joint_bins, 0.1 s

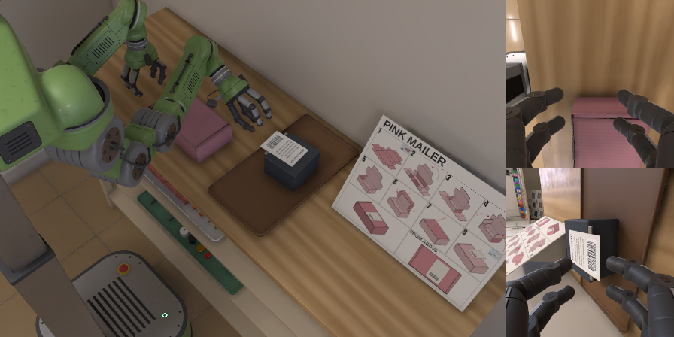R joints -28 25 29 43 65 145 38, 577 -158 983, 9 -83 -54, -6 54 -84, 36, tips 18 -26 146, 18 26 146, -18 26 147, -18 -26 147. L joints -2 -34 90 58 117 151 -62, 441 187 981, 0 0 -100, 100 -2 0, 58, tips 18 37 146, 18 -37 147, -18 -37 147, -18 37 147. Torso joints 759. Base. Camera -137 -885 2110, 42 44 -80, 72 -69 0

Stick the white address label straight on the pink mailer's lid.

129 127 127 130 130 125 130 74 128 128 128 128 128 128 128 128 128 128 128 128 128 128 128 128 128 128 128 118 128 128 128 128 128 128 128 128 128 128 128 128 128 128 128 128
